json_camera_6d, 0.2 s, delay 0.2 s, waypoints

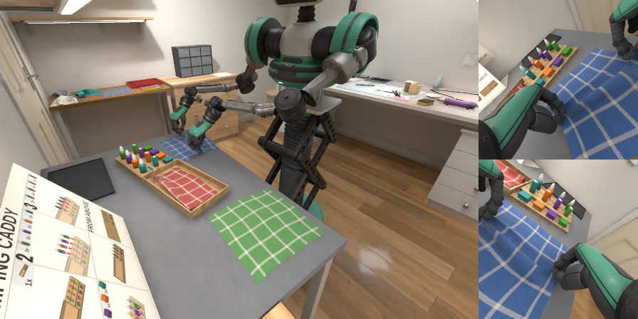R -310 -142 1174, 4 87 49, -74 36 -58, 0, tips 17 49 121, 23 54 126, 6 47 122, -10 43 56, -22 42 51. L -193 -59 1031, -2 83 55, 89 -23 39, 0, tips 16 -43 122, 25 -52 124, 8 -54 124, -10 -43 56, -22 -42 51. Base. Camera 512, -2 -85 -52
{"right": {"position": [-0.310, -0.142, 1.174], "rotation": [0.676, 0.332, -0.658, -0.736, 0.358, -0.575], "gripper": 0.000, "thumb": [0.017, 0.049, 0.121], "index": [0.023, 0.054, 0.126], "middle": [0.006, 0.047, 0.122], "ring": [-0.010, 0.043, 0.056], "little": [-0.022, 0.042, 0.051]}, "left": {"position": [-0.193, -0.059, 1.031], "rotation": [-0.449, -0.500, 0.741, 0.893, -0.229, 0.386], "gripper": 0.000, "thumb": [0.016, -0.043, 0.122], "index": [0.025, -0.052, 0.124], "middle": [0.008, -0.054, 0.124], "ring": [-0.010, -0.043, 0.056], "little": [-0.022, -0.042, 0.051]}, "base": [0.000, 0.000, 0.000]}

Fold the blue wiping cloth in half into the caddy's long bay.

{"right": {"position": [-0.310, -0.155, 1.166], "rotation": [0.676, 0.331, -0.658, -0.735, 0.358, -0.576], "gripper": 0.000, "thumb": [0.018, 0.066, 0.112], "index": [0.020, 0.040, 0.120], "middle": [0.005, 0.042, 0.119], "ring": [-0.010, 0.044, 0.056], "little": [-0.022, 0.042, 0.050]}, "left": {"position": [-0.194, -0.073, 1.022], "rotation": [-0.450, -0.504, 0.737, 0.893, -0.231, 0.387], "gripper": 0.000, "thumb": [0.018, -0.064, 0.112], "index": [0.021, -0.041, 0.119], "middle": [0.006, -0.042, 0.118], "ring": [-0.010, -0.044, 0.055], "little": [-0.022, -0.042, 0.051]}, "base": [0.000, 0.000, -0.001]}
